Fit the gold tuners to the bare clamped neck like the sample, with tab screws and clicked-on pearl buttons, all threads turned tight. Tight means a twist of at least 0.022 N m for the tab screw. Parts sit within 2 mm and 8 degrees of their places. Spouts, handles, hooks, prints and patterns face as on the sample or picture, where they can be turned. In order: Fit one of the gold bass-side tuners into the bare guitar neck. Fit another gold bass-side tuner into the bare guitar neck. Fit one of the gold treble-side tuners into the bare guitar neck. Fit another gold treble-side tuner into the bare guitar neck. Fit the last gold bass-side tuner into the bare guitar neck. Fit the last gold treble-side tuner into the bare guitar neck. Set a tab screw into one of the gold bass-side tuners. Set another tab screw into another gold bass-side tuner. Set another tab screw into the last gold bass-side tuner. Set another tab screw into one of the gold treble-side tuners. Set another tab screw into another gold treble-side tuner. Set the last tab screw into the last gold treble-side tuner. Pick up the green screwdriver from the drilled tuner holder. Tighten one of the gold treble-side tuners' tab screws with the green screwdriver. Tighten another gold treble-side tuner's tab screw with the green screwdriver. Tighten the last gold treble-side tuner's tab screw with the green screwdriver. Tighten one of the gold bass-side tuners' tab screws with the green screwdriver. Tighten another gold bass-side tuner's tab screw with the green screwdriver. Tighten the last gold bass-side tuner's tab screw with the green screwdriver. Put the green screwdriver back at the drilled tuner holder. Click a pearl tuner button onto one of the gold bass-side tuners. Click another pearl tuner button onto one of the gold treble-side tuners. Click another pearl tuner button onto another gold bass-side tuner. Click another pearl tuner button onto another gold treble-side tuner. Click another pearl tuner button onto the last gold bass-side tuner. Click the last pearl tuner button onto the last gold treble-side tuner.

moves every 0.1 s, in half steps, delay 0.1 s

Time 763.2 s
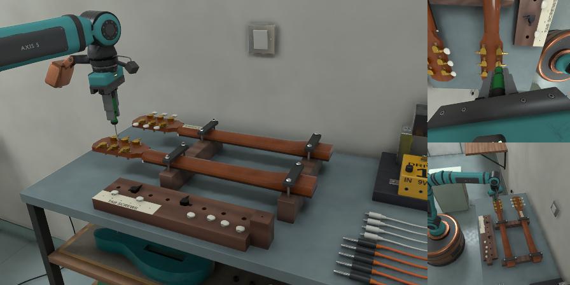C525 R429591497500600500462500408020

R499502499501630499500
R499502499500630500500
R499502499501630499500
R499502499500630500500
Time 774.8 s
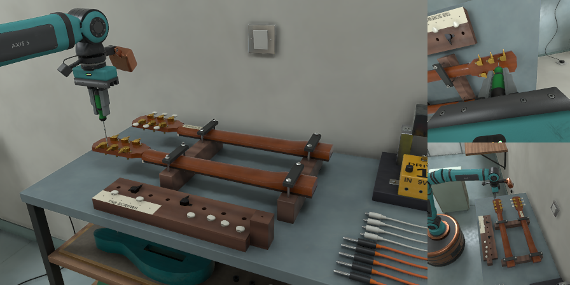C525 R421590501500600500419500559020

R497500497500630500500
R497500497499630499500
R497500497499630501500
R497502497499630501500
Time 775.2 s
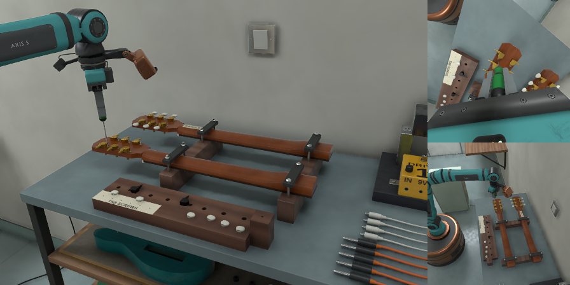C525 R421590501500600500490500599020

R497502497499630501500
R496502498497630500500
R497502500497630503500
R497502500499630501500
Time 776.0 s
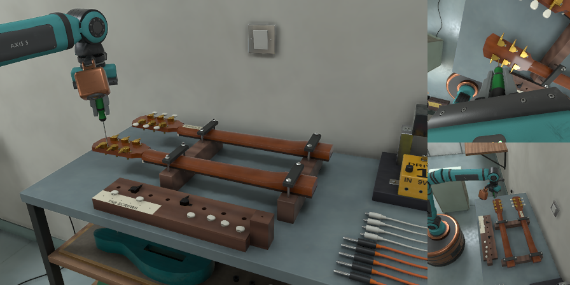C525 R420590501500600500600500503020

R499494499500560503500
R497488500499522501500
R496488498500476500500
R496492498500436500500
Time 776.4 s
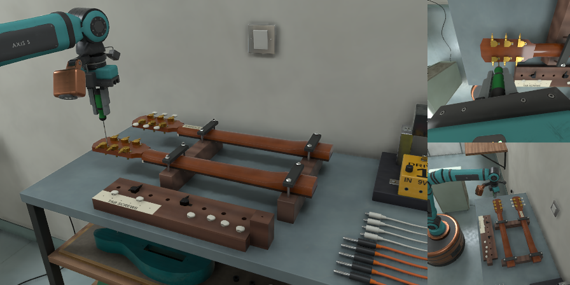C525 R420589501499600500598501483020

R497494497500404500500
R499496499500384500500
R499496499501376499500
R499498499501372499500
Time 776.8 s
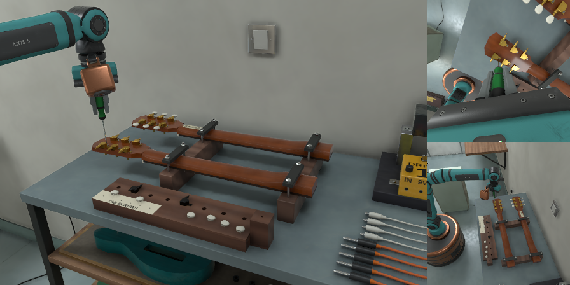C525 R420589501499600499587501549020

R499498499501372499500
R497498500501372499500
R497496500501370499500
R497496500500370500500
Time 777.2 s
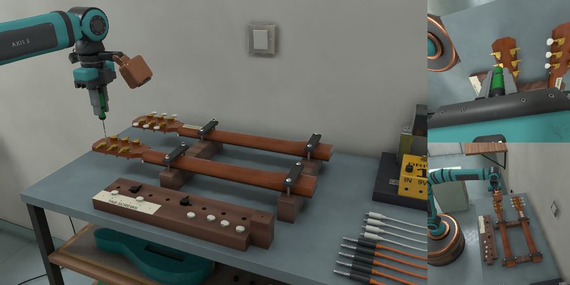C525 R420589501500600499523501597020

R499496499500370500500
R497498500500372500500
R497498500501372499500
R497498500503372500500
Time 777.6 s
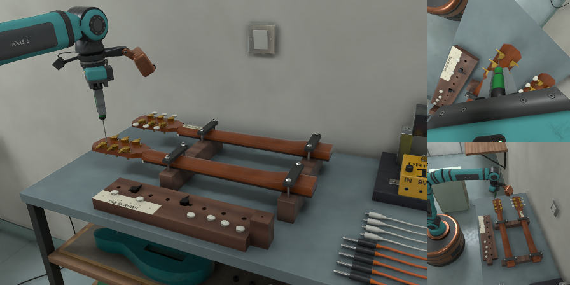C525 R420589501501600499443501582020

R499498499501370501500
R499498499500370500500
R497496500500370500500
R496496498500372500500
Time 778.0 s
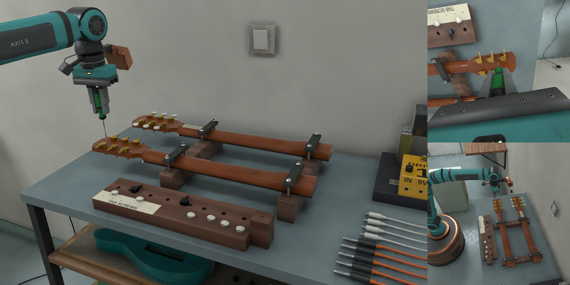C525 R420589501501600500401501513020

R497496497499372501500
R497498497499372501500
R497498500500370500500
R497498500500370500500
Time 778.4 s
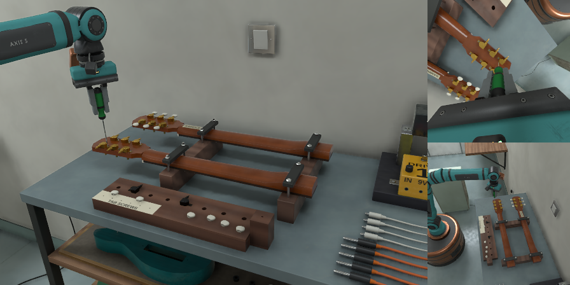C525 R420589501501600500423501436020

R496498498500370500500
R497498497499372501500
R499498499499372501500
R499496499500374500500
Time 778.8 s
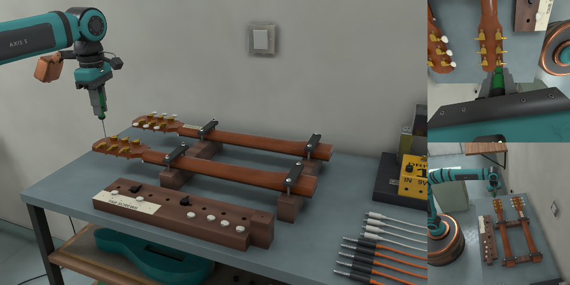C525 R420589501500600501496501400020

R499498499499386499500
R497496497499404499500
R499498499499440499500
R497498500500472500500
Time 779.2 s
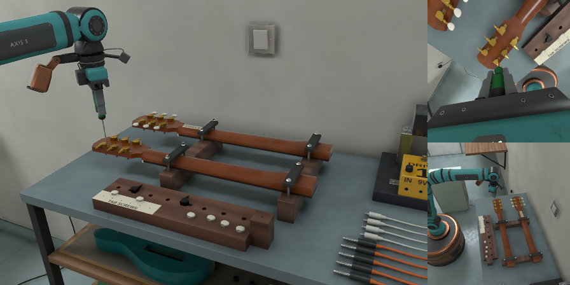C525 R420589501500600500555500417020

R497498500500494500500
hold
hold
R500498497
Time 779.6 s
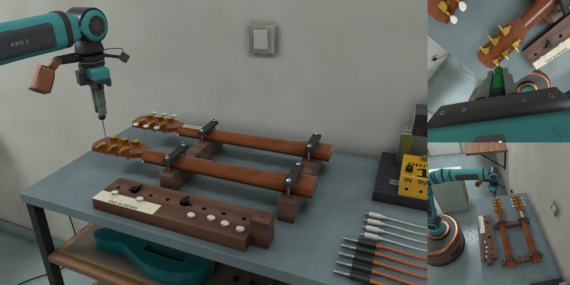C525 R420589501500600500557500418020

R503498494
R503504494
R499506496
R497506497
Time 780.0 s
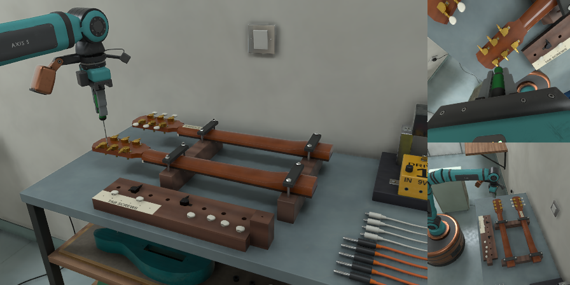C525 R420590501500600500557501418020

hold
hold
hold
R497500500499530501500
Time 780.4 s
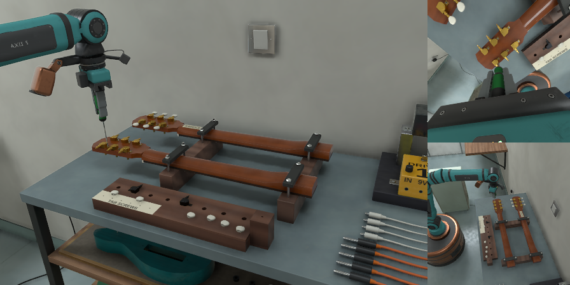C525 R420590500500600501557501418020

R497500500499564501500
R497500500500598500500
R497500500500618500500
R497500500500628500500
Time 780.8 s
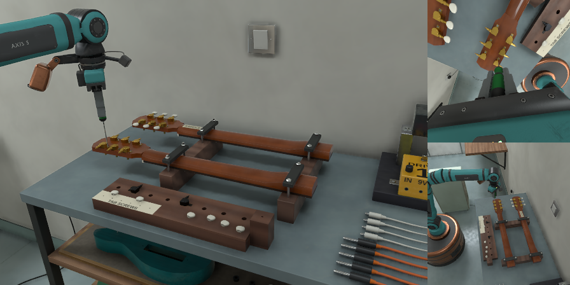C525 R420590501500600500508500400020

R497502500501630501500
R499500499503630500500
R499500499501630499500
R499500499500630500500
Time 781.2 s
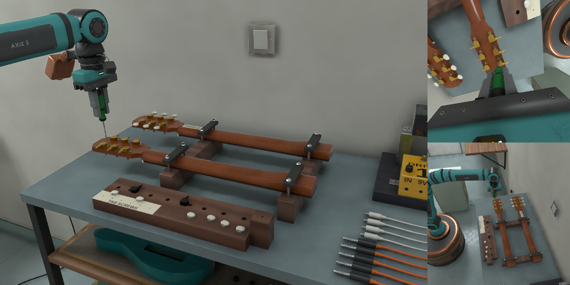C525 R420590501500600500431500427020

R499500499500628500500
R499500499501628499500
R499500499501630499500
R499500499499630499500
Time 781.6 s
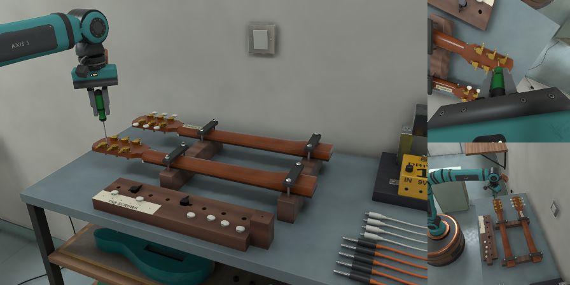C525 R420590501500600500400500502020

R499500499499630499500
R497502497499630499500
R497502497500630500500
R497500497500630500500
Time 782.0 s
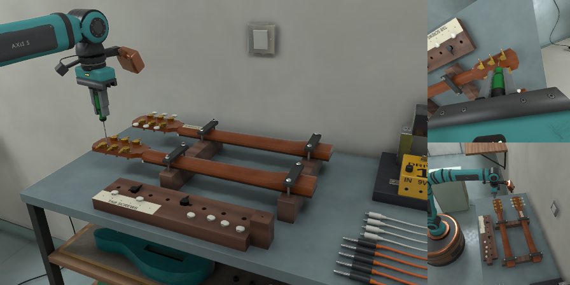C525 R421590501500600500434500575020

R497500497499628501500
R497500497497628500500
R497500497497630500500
R496500498499630501500
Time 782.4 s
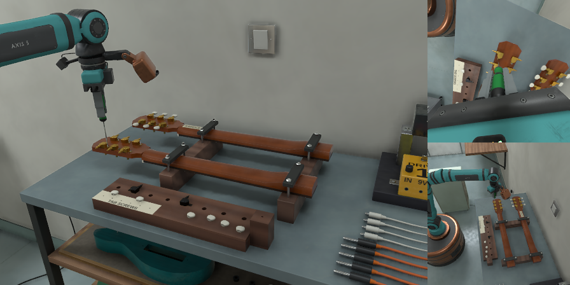C525 R421590501500600500511500599020

R496500498499630501500
R496500498499628501500
R497500500499630501500
R497502500499630501500
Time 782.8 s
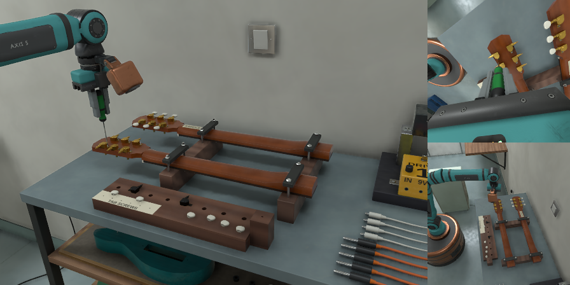C525 R420590501501600500581499559020

R497502500500628503500
R497500500500614503500
R499500499500594503500
R497494500500560503500
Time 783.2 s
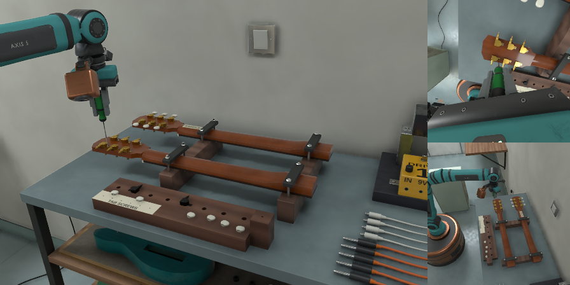C525 R420590501500600500599500489020

R496488498500522503500
R496488498500476500500
R497492497500436500500
R499496499500404500500
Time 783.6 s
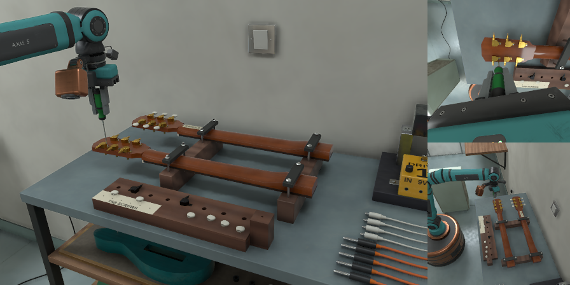C525 R420589501499600500600501495020

R499496499500384500500
R499496499501376499500
R499496499501372499500
R497496500501372499500
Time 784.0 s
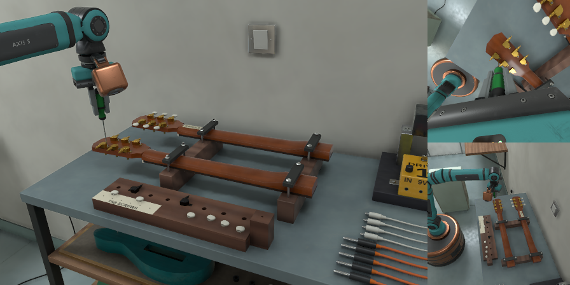C525 R420589501499600499575501566020

R497498500501372499500
R497498500501372499500
R499496499501370499500
R499496499500370500500
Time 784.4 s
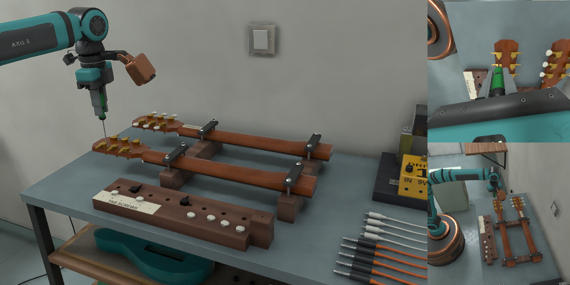C525 R420589501500600499502501600020

R497498500500370500500
R497498500500372500500
R497498500500372500500
R499496499501372501500
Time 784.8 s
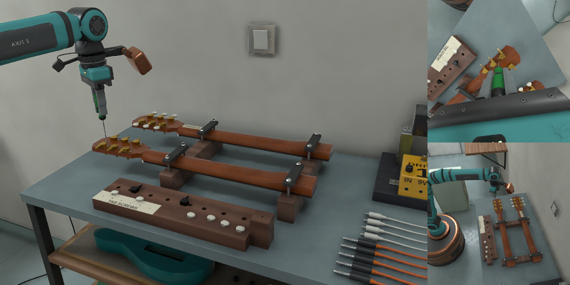C525 R420589501501600499428501569020

R499498499501370501500
R497498497501370501500
R496498498500370500500
R496496498500372500500
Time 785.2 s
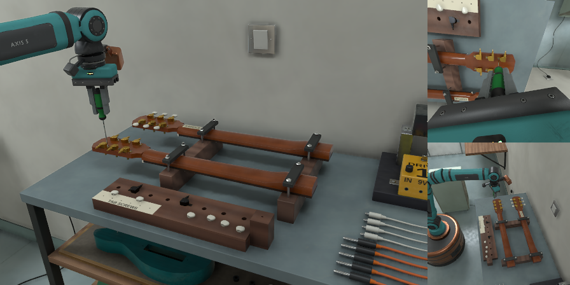C525 R420589501501600500400501493020

R497496500500372500500
R497498500500372500500
R499498499499370501500
R497498497499370501500
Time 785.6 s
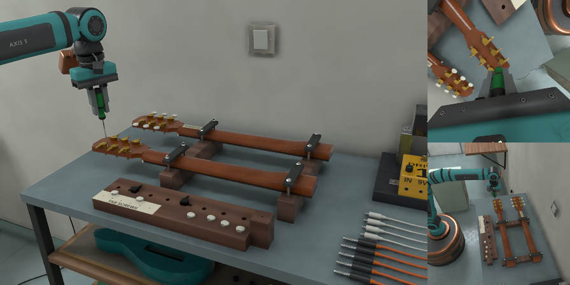C525 R420589501501600501438501421020

R497498497499370501500
R496498498500372500500
R497496500500374500500
R499496499500386500500
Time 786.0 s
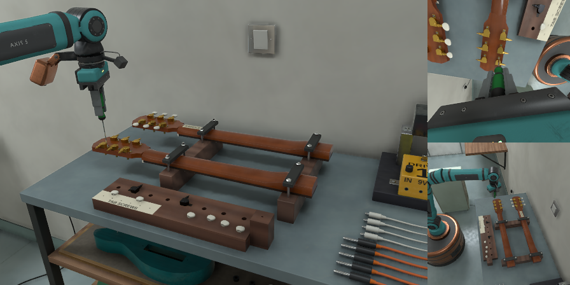C525 R420589501500600501516501401020

R499498499499404499500
R499498499499440499500
hold
R499496499500494500500
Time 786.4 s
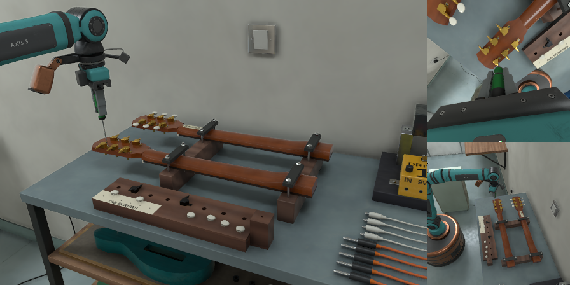C525 R420589501500600500557500418020

hold
hold
R499498496500500500500
R502500496
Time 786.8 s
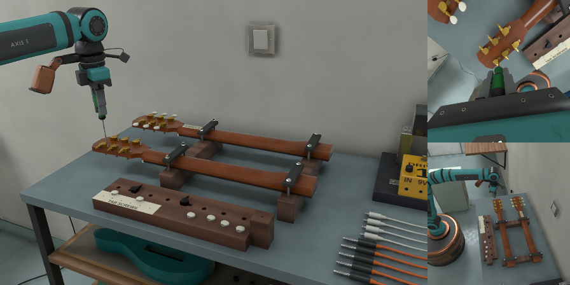C525 R420589501500600500557500418020

R502504496
R500508497
hold
hold
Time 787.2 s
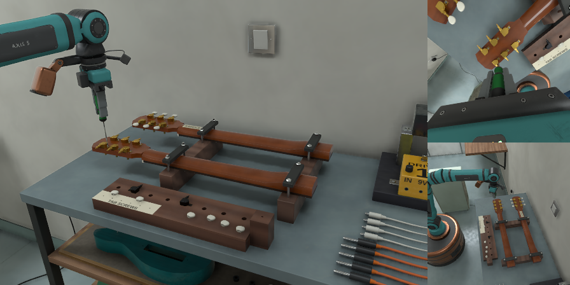C525 R420590501500600500558501418020

hold
R497500500500530500500
R497500500500566500500
R497500500500598500500
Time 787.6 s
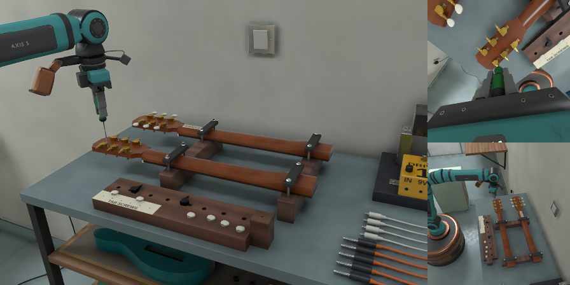C525 R420590501500600500542500409020

R497502500500616500500
R497500500501626501500
R497500500501630501500
R499500499501630501500
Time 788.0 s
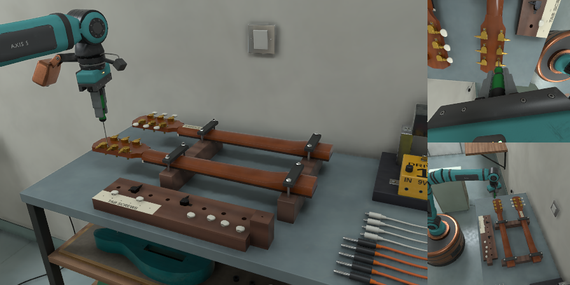C525 R420590501500600500467500405020

R499500499500630500500
R499500499500632500500
R499502499500632500500
R499502499500630500500
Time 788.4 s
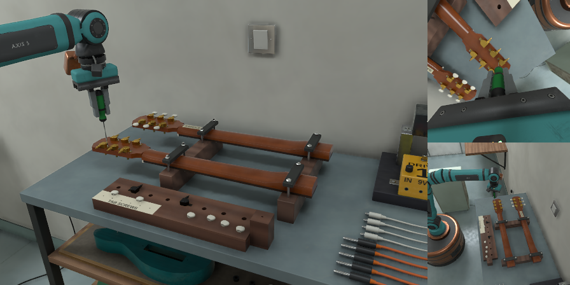C525 R420590501500600500408500461020

R499502499499630499500
R499502499499630499500
R499502499499630499500
R497500497499630499500
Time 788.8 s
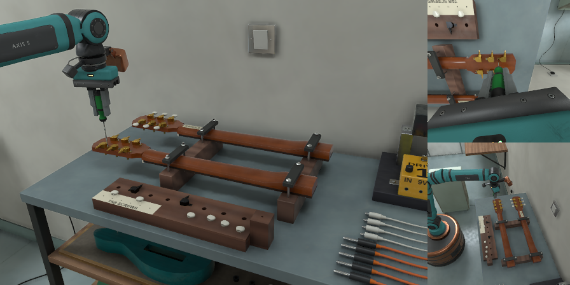C525 R421591501500600500409500541020

R497500497499630499500
R497500497499630499500
R497500497500630500500
R497500497500632500500
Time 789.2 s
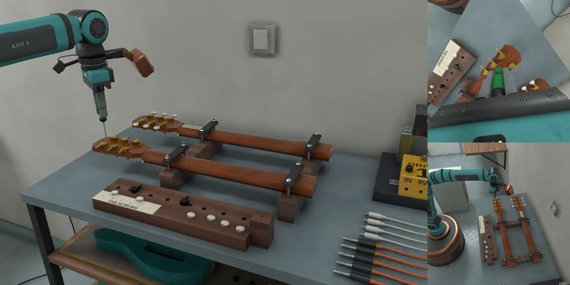C525 R421591501500600500469500595020

R497502497499632501500
R497502500497630500500
R497502500497630503500
R497502500499630501500
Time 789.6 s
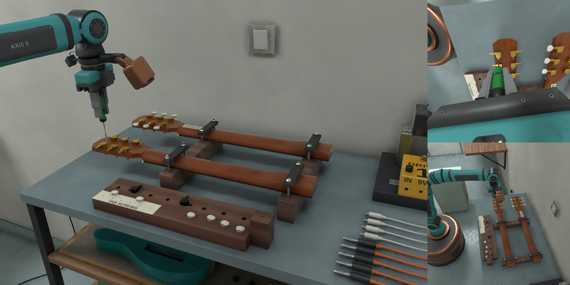C525 R421591501500600500550500587020

R497502497499630501500
R496500498499630501500
R496500498499628501500
R497500500499616501500
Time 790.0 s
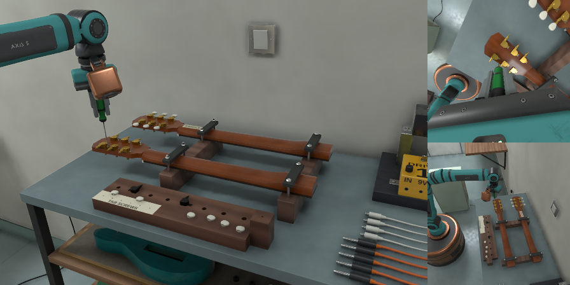C525 R420591501500600500598500522020

R497500500500596503500
R499494499500560503500
R497488497501524501500
R496488498500476500500
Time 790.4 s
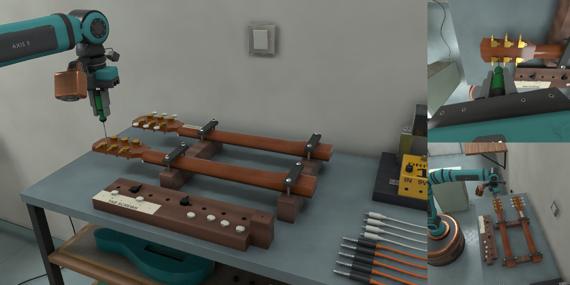C525 R420590501499600500598501478020

R496490498500438500500
R497496500500404500500
R500498500500384500500
R499498499501376499500
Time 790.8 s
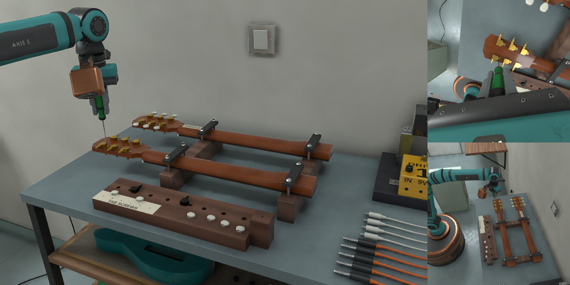C525 R420589501499600499595501530020

R499496499501372499500
R499496499501372499500
R499496499501370499500
R497498500501370499500
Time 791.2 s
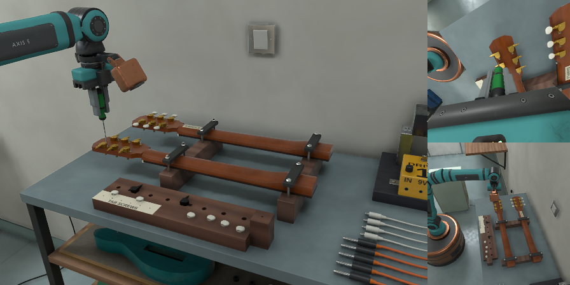C525 R421589501500600499542501591020

R497498500501372499500
R497498500500372500500
R497498500500372500500
R497496500500370500500
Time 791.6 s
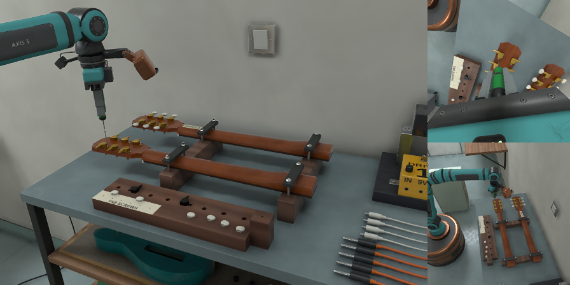C525 R420590501500600499462501592020

R497496497501370499500
R497496497500370500500
R497498497500372500500
R497498500501372501500
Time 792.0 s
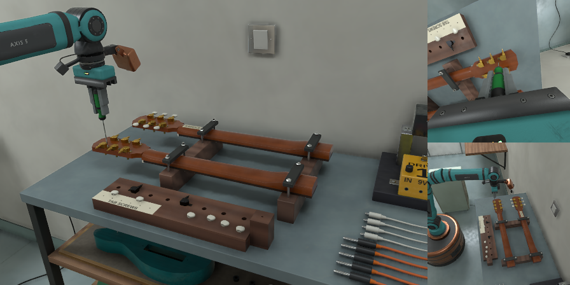C525 R420589501501600500406501533020

R497498500501372501500
R497496500500370500500
R497498500500370500500
R499498499499370501500
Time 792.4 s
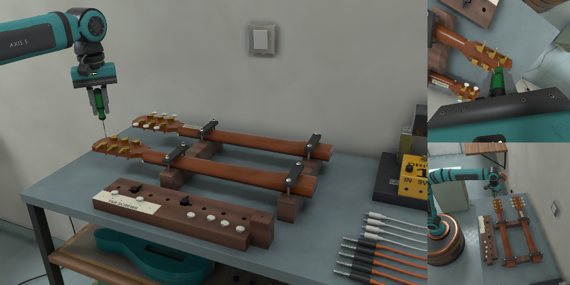C525 R420589501501600501412501453020

R497498497499372501500
R497498497499372501500
R496496498500372500500
R497496500500370500500
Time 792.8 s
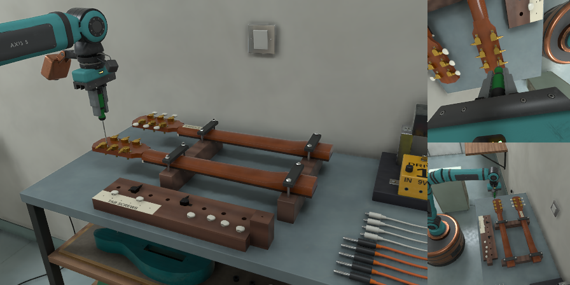C525 R420590501500600501475501403020

R499498499500372500500
R499498499499386499500
R497498497499406499500
R497496497499440499500
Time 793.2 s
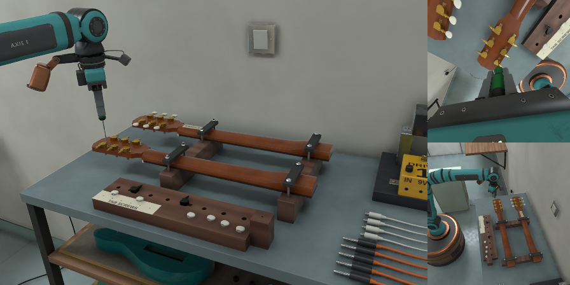C525 R420590501500600501547501412020

hold
hold
R497498500
R497498500500500500500
